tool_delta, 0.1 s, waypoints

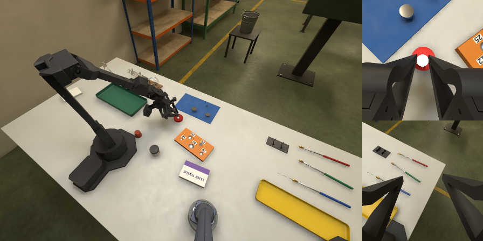R 672 438 94, 10 69 72, 99 -13 -2, 66. L -25 620 521, 54 84 8, 19 -2 -98, 19. Camera 661, 0 79 61, 100 0 0

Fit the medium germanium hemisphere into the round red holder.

R500500500 L498501504500500500498
